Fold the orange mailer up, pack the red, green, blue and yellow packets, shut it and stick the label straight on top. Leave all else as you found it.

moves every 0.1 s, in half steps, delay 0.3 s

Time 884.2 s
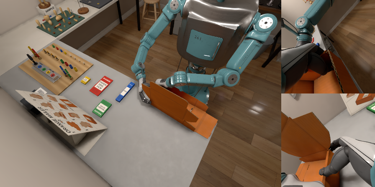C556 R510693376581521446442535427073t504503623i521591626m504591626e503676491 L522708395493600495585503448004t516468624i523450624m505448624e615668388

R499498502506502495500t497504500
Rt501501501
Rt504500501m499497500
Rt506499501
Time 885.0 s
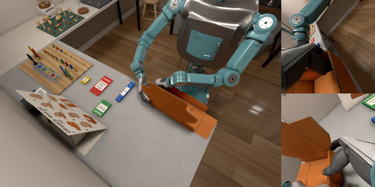C556 R510692375581520445443546432071t502507623i521591626m504593625e502675490 L522707395493600495585503448004t516468624i523450624m505448625e615668387

R502500499501496498500 L499500502498494499500
R504500499501494498500m500496500 L499500502498494499500
R504500501502494501500 L498500501500494500500
R504500501502496501500m500496501
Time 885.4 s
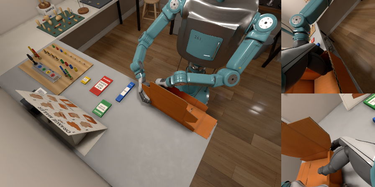C556 R510692375583520447445546430074t514503625i521591626m504592625e502675489 L522707395493600494586503449004t516468624i523451624m505448625e616668388

R502502501500496500500 L500500500500496500500
L500500500
hold
hold
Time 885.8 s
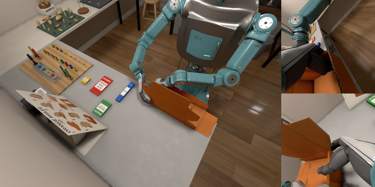C556 R511692376584520450447546428074t515503625i521591626m504592625e501674488 L522707396493600494588503452004t516468624i523450624m505448625e616669388

R502504501497500503500
R503508503491500508500
R503512505486500513500
R503516505483500516500
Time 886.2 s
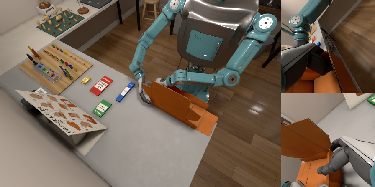C556 R511692376584520450447544428073t515503625i521591626m504591626e502675488 L522707396493600494588503453004t516468624i523450624m505448625e616669388

R503518505481500515500
R503520505479500515500
R503518503483500514500
R503516503488500511500m499499499
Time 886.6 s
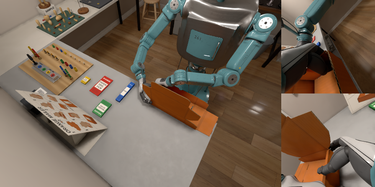C556 R511695376582523448443529423073t516502625i521591626m504590626e505678490 L522707396493600494588503453004t516468624i523450624m505448625e616669388

R503514503494500507500t491501499
Rm500502500
hold
Rt486502500m501502500 Lt503472488
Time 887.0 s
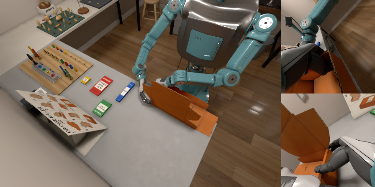C556 R511696377581523446442518421074t525501624i521591626m503589625e508680491 L522708396493600494588503453004t516468624i523450624m505448625e616669388

Rt485502500
Rt483502500 Lt502479493i497511495m500507496
Rt482502500 Lt501492498i499504499m500503499
R504512501497498503500t480503499 Lt500501500i500499500m500499500
R504514501496498505500t479503499 Li501499500m500499500
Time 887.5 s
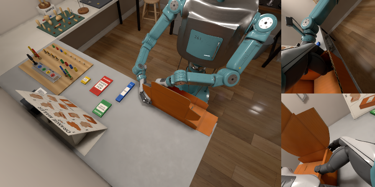C556 R511696377581523446441519421075t525501624i521591626m504591625e508680491 L522708396493600494588503453004t516468624i523450624m505448625e616669388

R504516501496500505500t477503498 Lt500501499i501498499m500498499
R503516503496500505500t476504498 Lt500501500i501498500m500498500
R503518503496500505500t474505498 Lt500505500i501492500m500493500
Rt474505497 Lt499510500i500484501m500487501
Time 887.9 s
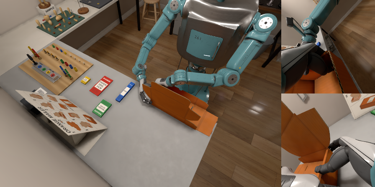C556 R511696376581523446442517421075t523501624i521591626m504591625e508680491 L522707396493600494588503453008t516471624i523449625m505446625e616669388

R503520503496498505500t473505497 Lt499508500i499485501m499487500
Rt472506497 Lt499503500i498490500
Rt472505497 Lt500498500i498496500m499496500
R503520505501500504500t472506496 Lt500496500
